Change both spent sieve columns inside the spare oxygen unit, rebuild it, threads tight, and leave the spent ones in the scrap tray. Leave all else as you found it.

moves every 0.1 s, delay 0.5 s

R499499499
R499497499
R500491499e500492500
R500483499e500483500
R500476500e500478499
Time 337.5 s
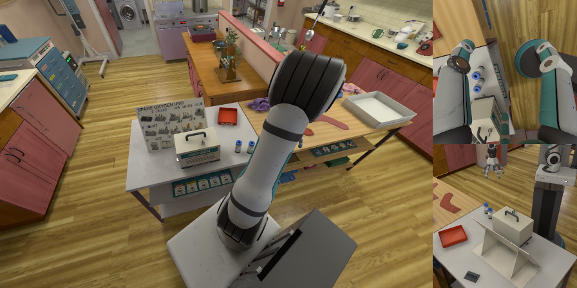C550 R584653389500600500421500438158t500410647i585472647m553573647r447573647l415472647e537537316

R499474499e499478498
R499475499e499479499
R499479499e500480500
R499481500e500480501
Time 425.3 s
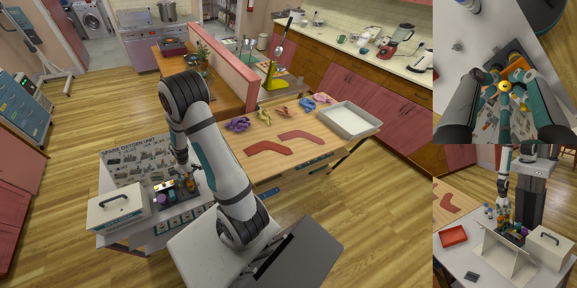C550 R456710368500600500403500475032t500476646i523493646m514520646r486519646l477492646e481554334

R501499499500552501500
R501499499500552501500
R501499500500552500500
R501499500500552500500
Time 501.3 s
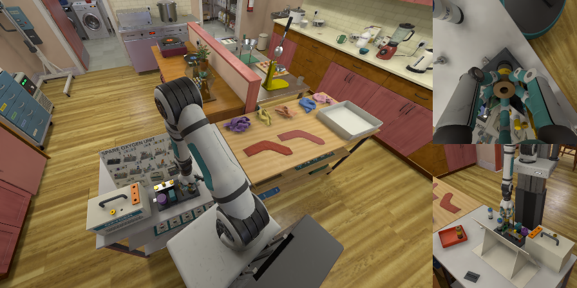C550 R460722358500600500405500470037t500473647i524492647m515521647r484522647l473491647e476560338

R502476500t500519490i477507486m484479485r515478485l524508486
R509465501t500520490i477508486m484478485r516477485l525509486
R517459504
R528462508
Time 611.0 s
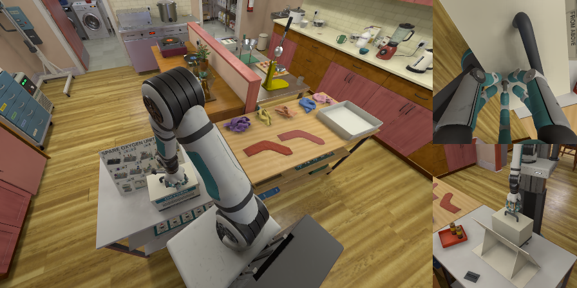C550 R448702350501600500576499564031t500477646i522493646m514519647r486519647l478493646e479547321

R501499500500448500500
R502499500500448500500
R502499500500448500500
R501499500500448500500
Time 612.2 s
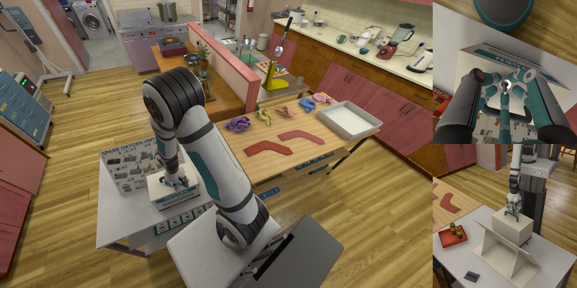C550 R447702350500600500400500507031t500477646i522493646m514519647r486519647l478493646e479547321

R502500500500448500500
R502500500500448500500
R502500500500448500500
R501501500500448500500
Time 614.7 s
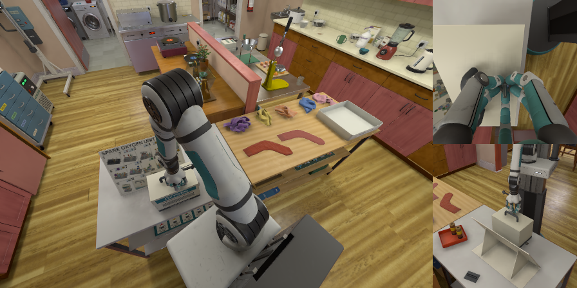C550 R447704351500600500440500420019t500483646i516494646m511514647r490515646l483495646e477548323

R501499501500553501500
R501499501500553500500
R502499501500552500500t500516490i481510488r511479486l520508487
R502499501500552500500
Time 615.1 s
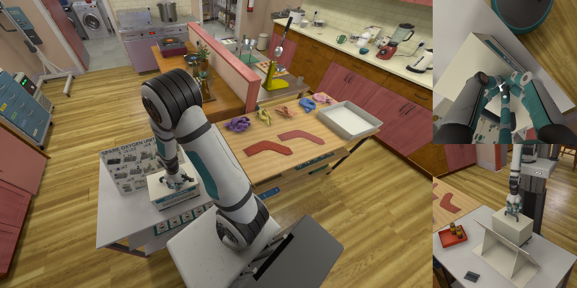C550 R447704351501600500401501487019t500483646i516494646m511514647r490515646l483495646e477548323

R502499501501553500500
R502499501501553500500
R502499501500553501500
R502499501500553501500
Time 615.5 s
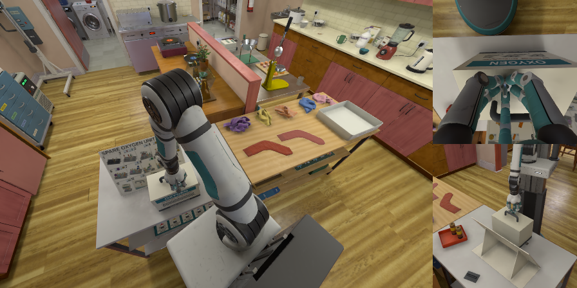C550 R447704351500600500421500562019t500483646i516494646m511514647r491515646l483494646e477548323

R502499501500552500500
R502499500500552500500
R502499500500553500500t501517490i482511487l521507487
R502499500500553500500
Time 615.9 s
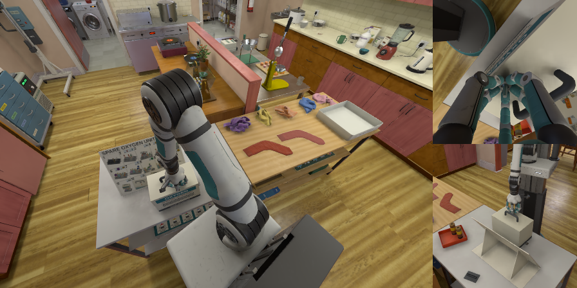C550 R447704351501600500489500599019t500483646i517494646m511514647r491515646l483495646e477548323

R502499500500552500500
R502499500501552500500
R502499500501553500500
R502499500500553500500t501517490i483510489m487480485l521509487
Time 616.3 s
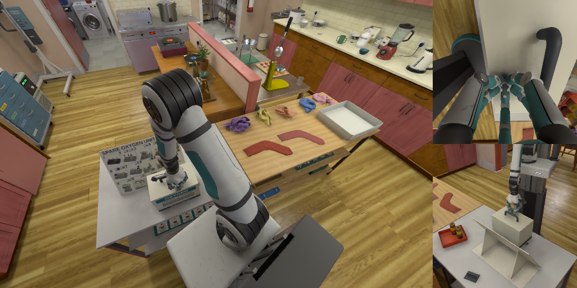C550 R447704351500600500563500577019t500483646i516494646m511514647r490515646l483495646e477548323

R502499500500546500500t501511494i488507493m491486491r508486491l514506492
R502498500500525500500t500503498i497502498m498497498r502497498l504501498
R502497499t500499500i501500500m500501500r499500500l500499500
R502495499
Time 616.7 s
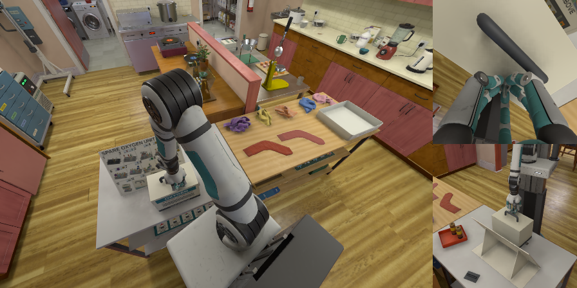C550 R447704351500600500600500509019t500483646i516495646m510514647r490515646l483494646e477548323

R502494499500498500500t500500499m500500499r500500499l500500499
R502495499t500500499i500500499m500500499r500501499l499500499
R502497499500492500500t500496500i503499500m503503500r498503500l496499500
R502498500500473500500
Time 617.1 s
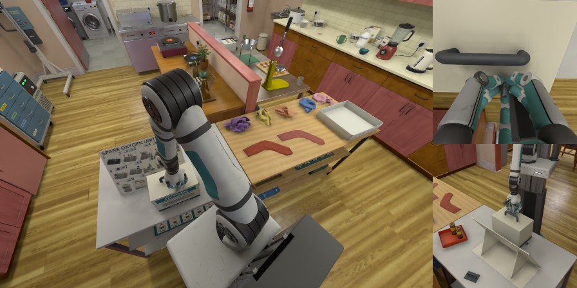C550 R447704351500600500586500450020t500482646i517495646m511515647r489515647l482494646e477548323

R501499500500456500500i503499501
R501499500500449500500t500498500l499500500
R502499500500448500500i502499500r499501500
R502499500500448500500
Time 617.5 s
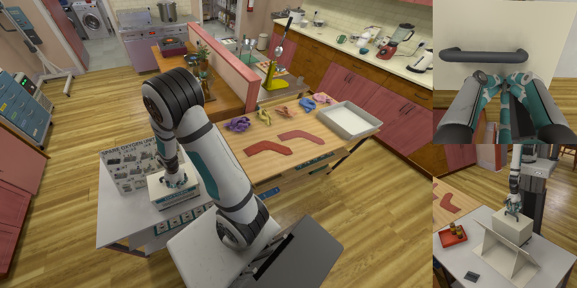C550 R447703350500600500587500450022t500481646i518494646m511516646r489516646l482493646e478547322

R501500500500448500500
R501499500499448500500
R502499499499448500500
R502499500500448500500
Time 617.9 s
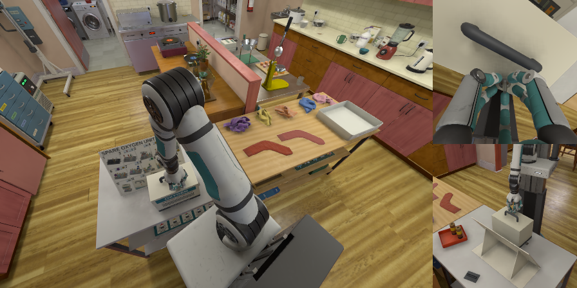C550 R447702350500600500600500505029t500477646i521493646m513518647r487518646l478492646e478547321

R501499500500448500500
R501499500500448500500
R502500500500448500500
R502500499500448500500
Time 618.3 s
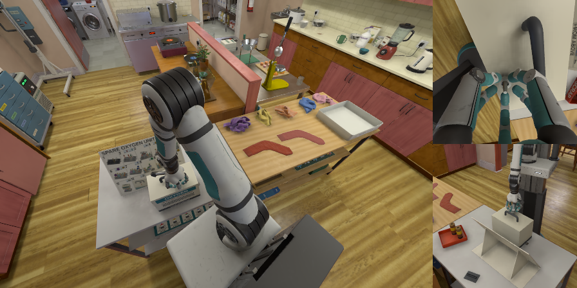C550 R447702350500600500567500574031t500476646i522493646m514519647r486519646l478492646e478547321

R501499499499448500500
R501499500499448500500
R502499500500448500500
R502499500500448500500
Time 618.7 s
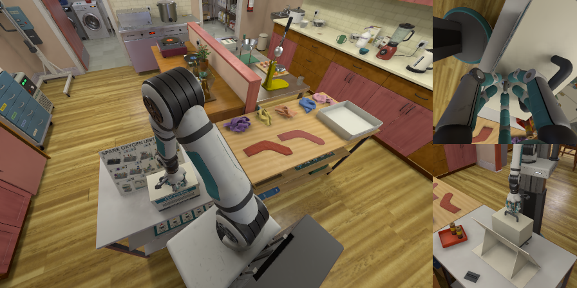C550 R447702351500600500494500600031t500476646i522493646m514519647r486519646l478492646e478547321

R501499500500448500500
R501499500500448500500
R501499500500448500500
R502499500500448500500
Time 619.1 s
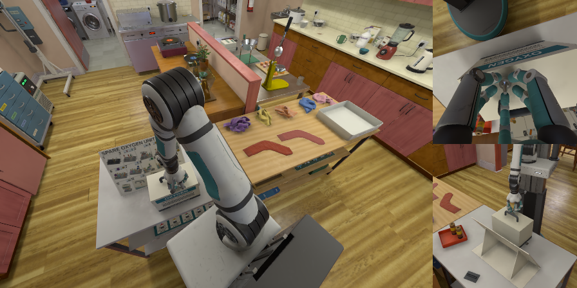C550 R447702350500600500425500566031t500476646i522493646m514519647r486519646l478492646e478547322

R502500500500448500500
R501500499500448500500
R501500500500448500500
R502500500500448500500
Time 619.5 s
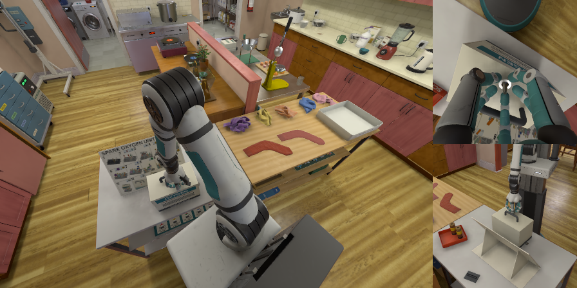C550 R447702350500600500400501493031t500476646i522493646m514519647r486519646l478492646e478547321

R502501500500448500500
R501501500499448500500
R501500500499448500500
R502500500500449500500m499499500
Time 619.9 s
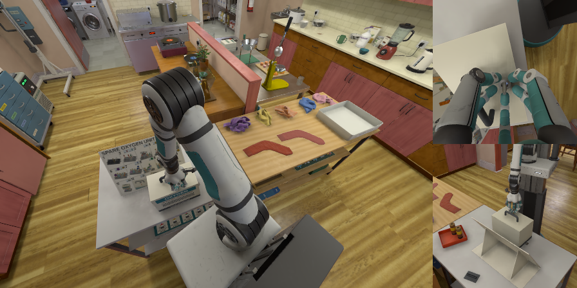C550 R447703350500600500435501424031t500476646i522493646m514519647r486519646l478492646e478547321

R502501500500465501500t500504500i497501500m497496500r502497500l503502500
R501503500500485501500i496501500r503496500l504502500
R501503501t500504500m497496500
Rt500504500i496501500m497496500r503496500
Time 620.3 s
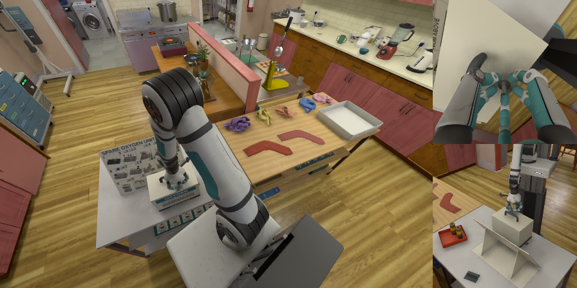C550 R447703350501600500508500400031t500476646i522493646m514519647r486519646l478492646e478548322

Rt500499500i496502500m500499499r500499500l499499500
Ri496502500m500500499
R501500500500502500500t500503498i497501498m496495497r503496497l504501498
R501500500500518500500t500510496i489504493m491487493r509489493l513504494
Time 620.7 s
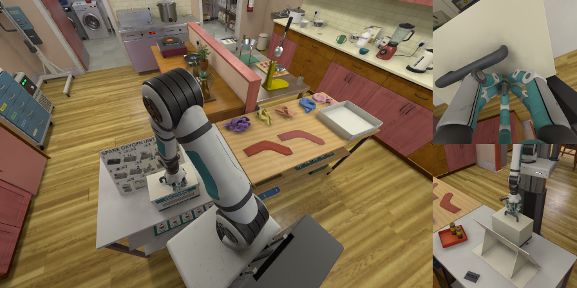C550 R447704351500600500556500417025t500479646i520493646m512516647r488517647l480494646e477548323

R501500500500539500500t500515493i482506488m487481488r513482488l520506489
R501499500500550500500m487482487r512482488l520506489
R501499500500552500500t500515492i481508487m485480485r512481486l521505487
R501499501501553500500
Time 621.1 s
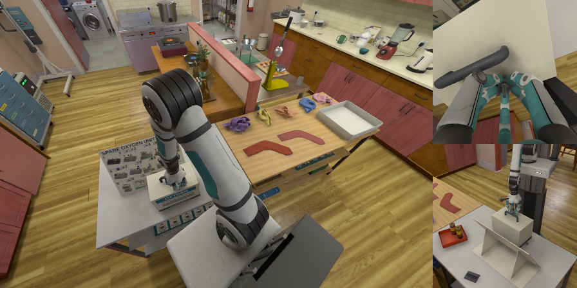C550 R447704351500600500556500417023t500480646i517494647m511516647r488516647l480494647e477548323

R501499501501553500500i481509487r512481487
R501499501500552500500
R502499501500552501500
R502499501501553500500
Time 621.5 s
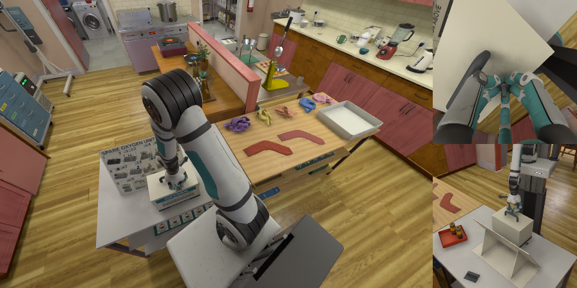C550 R447705351500600500502500400019t500482646i516493646m510514647r490515646l482495646e477549323

R501499501500553500500
R501499501500552500500
R502499501500552500500
R502499501501553500500i481510487r511480486l521504488
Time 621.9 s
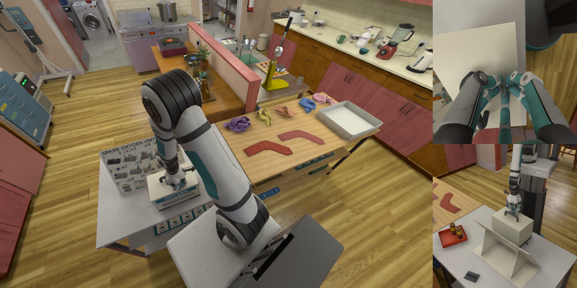C550 R447705351500600500430500429019t500483646i516494645m510514647r490515646l482495646e477549323

R502499501501553500500
R502499501500552500500
R502499501500552500500
R502499501500553500500
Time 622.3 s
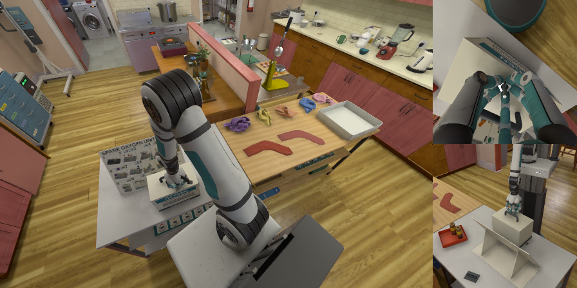C550 R447705351500600500400500500019t500483646i516494646m510514647r490515646l482495645e477549323

R503499500500553500500
R503499500501552500500t500516491i482510488m486479484r512481487
R503499500501552500500
R503499500500553500500
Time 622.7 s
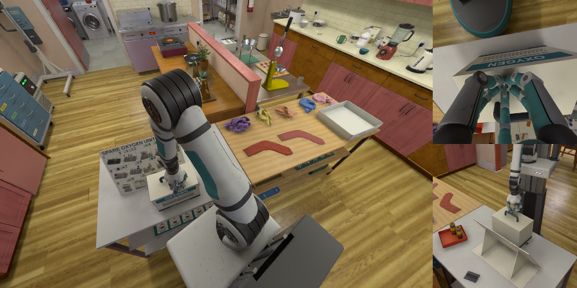C550 R447705351500600500430500572019t500482646i516494646m510514647r490514646l482494646e477549323

R503499500500553500500
R502499500500552500500
R502499500500552500500
R502499500500553500500
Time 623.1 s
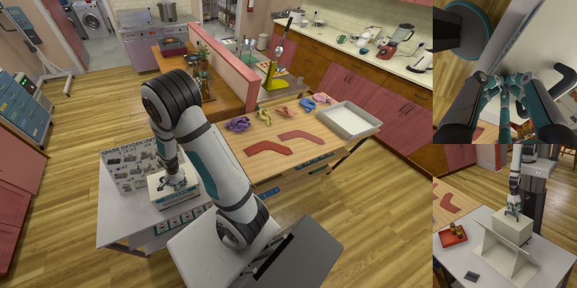C550 R447705351500600500503500600019t500482646i516494646m510514647r490514646l482494646e477549323

R502499499501553500500
R502499500501552500500
R502499500500552500500
R502499500500553501500
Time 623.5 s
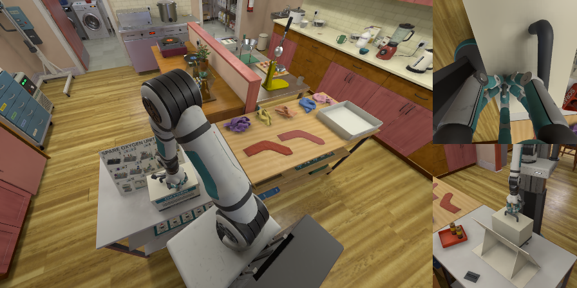C550 R447705351500600500573500568019t500482646i516494646m510514647r490514646l482494646e477549323

R501499500500543500500t500509495i490505494m492488492r507489493l512503494
R501498500500521500500t500501500i499500500m499499500r501499500l501500500
R501496499t500499500i501500500m501500500r499500500l499500500
R502494499500499500500
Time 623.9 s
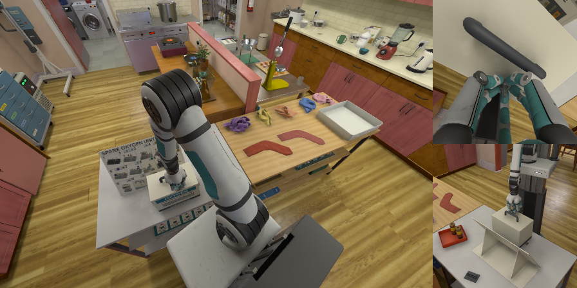C550 R447705351501600500600499495019t500482646i516494646m509514647r489514646l482494646e477549323

R502494499500498500500t500499499i500500499m500500499r500500499l500500499
R502495499500498500500i501500499m500501499r500501499l499499499
R502498499500489500500t500497500i504499500m503505500r498504500l497499500
R501499499500469500500i504499501m503504500
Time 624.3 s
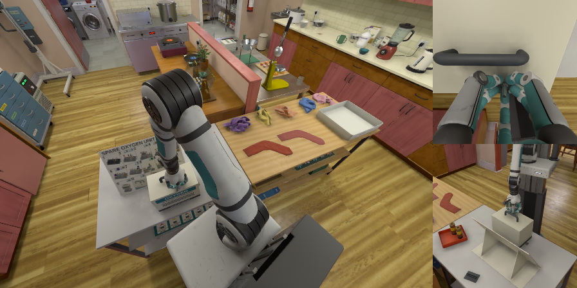C550 R447705351500600500586500449021t500481647i517494646m510515647r489515647l481494647e477549323

R501499500500453500500t500498501
R502499500500448500500
R502499500500448500500t500499500
R502500500500448500500i501500500
